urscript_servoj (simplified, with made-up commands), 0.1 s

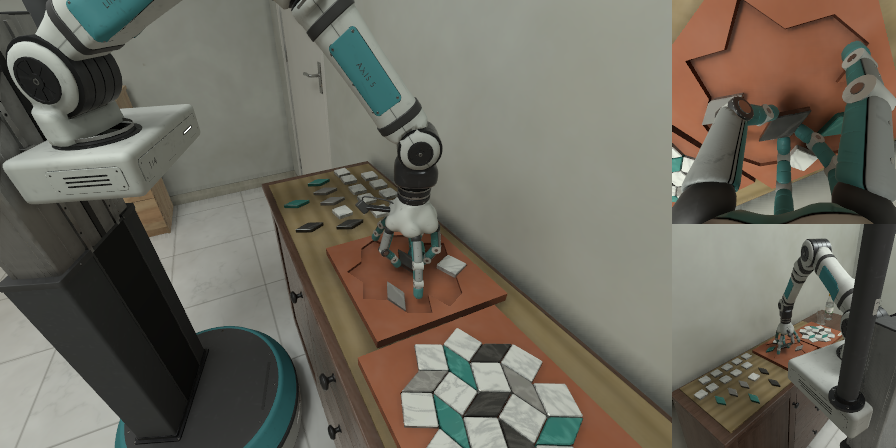R joints 9 55 89 0 36 -26, 634 -88 859, 0 0 -100, 96 28 0, 30, tips 0 -24 146, 94 -30 143, 13 18 146, -14 19 146, -93 -30 143. Torso joints 779. Base. Camera 486 -600 1315, 0 82 -57, 100 -4 -6
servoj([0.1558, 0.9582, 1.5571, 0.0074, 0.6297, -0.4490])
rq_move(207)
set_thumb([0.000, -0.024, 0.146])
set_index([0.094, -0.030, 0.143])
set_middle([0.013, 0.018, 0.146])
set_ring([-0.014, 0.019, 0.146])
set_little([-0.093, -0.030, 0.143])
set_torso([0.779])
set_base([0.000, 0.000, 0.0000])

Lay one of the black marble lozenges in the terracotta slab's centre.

servoj([0.1542, 0.9598, 1.5578, -0.0041, 0.6222, -0.4536])
rq_move(230)
set_thumb([0.000, -0.019, 0.144])
set_middle([0.011, 0.015, 0.145])
set_ring([-0.012, 0.015, 0.144])
